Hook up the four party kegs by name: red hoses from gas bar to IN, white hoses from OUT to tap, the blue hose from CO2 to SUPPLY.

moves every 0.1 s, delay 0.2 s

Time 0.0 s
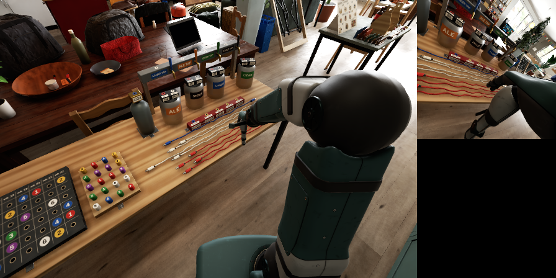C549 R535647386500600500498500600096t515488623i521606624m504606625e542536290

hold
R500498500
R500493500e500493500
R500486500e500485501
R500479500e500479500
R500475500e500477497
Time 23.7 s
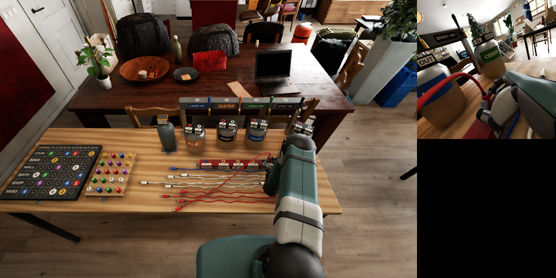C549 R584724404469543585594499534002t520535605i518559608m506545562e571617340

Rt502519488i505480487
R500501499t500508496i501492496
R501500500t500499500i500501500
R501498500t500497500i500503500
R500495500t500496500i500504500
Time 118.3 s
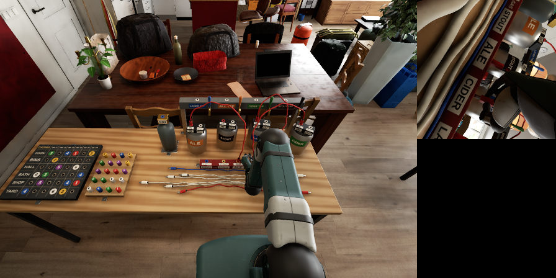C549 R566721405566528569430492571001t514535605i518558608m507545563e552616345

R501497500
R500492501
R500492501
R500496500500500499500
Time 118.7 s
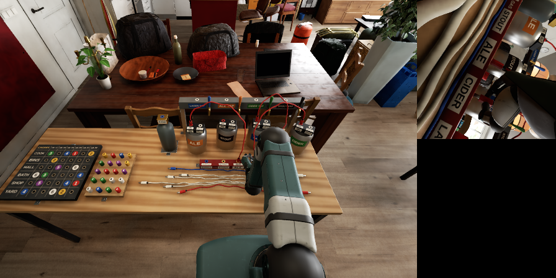C549 R566719404566529569430493571001t516535606i518558608m507545563e552613344

hold
R500500500
hold
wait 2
R499502499
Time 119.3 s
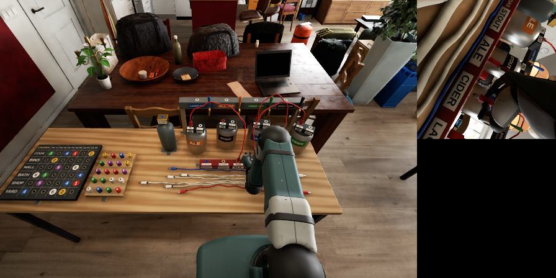C549 R566718404567529569430494571001t516535606i518558608m507545563e552613344

R499504498
R499506498
R500507499
R500505500498500501500
R501503501495501502500
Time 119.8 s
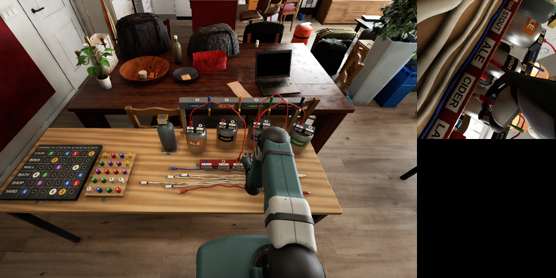C549 R565720403566529569429494571001t516535606i518558608m507545563e552615344

R501506500
R501509499
R501509498
hold
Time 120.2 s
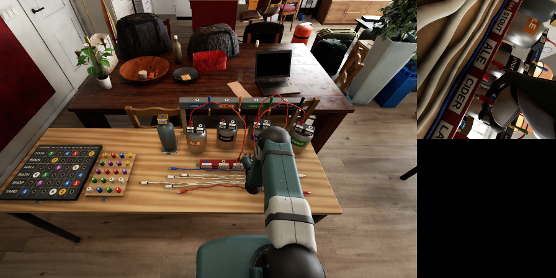C549 R566722404566532568430495571001t515535606i518558608m507545563e552614345

hold
R500504499
Rt503519488i504480487
R500502499t501507497i501492497
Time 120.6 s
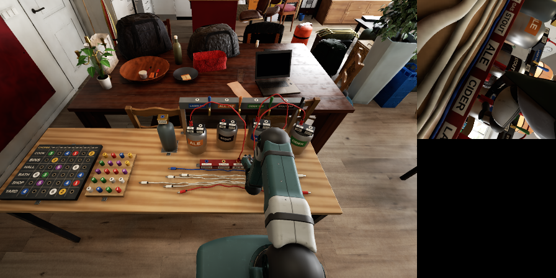C549 R566723404566532567430495571001t516535606i518558608m507545563e552615345

R501499500499500500500t500499500i500501500
R501497500498500500500t501496501i500502500
R501494501498500500500t500495500i500504499
R501489501497500500500t500494500i499505499m500499505
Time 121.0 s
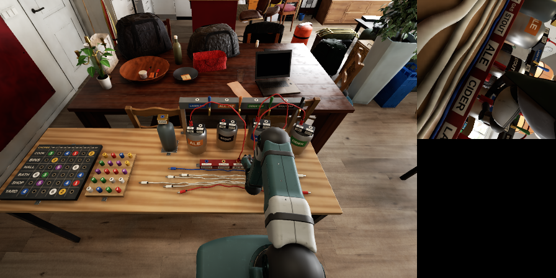C549 R566722403566534567430496571005t516533606i518561609m507545563e552613344

R501485501497500500500t501496500i499505499m500499506
R501487501497500500500t502500500i500502500m499500507
R500492500497500500500m499500506
R500496500i500499500m500500505
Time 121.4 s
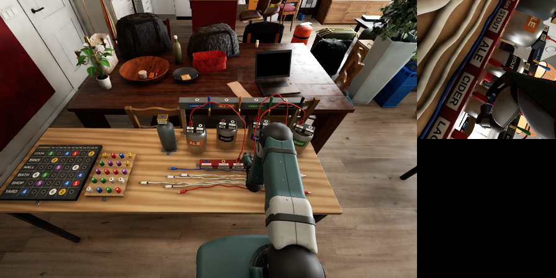C549 R566718404566536566430498571012t516528606i517565608m507544568e552606344

hold
Rm500500502
hold
Rt500504500i501495500
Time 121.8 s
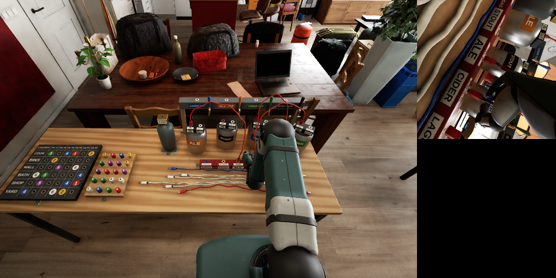C549 R566717404566537565430500571010t518529606i517565608m506544574e552605344

R501501501t500504500
R501502501t500504500i501495500
Ri500495500
Rt500502500i500495500
Rt500502500i500495500
